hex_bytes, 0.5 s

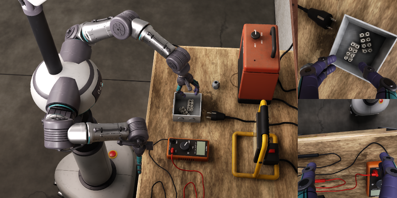R -106 1370 689, 0 100 0, 11 0 99, 83, tips 0 -50 96, 8 49 97, -8 49 97. L 62 1405 956, 22 96 -14, -96 19 -22, 30, tips 0 21 96, 8 -20 97, -8 -21 97. Camera 1492, -5 83 55, 100 6 0

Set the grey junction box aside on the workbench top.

8008008008008008000008008008008008008008008008007A08167E68918E53B9A26800800800800800800800800800
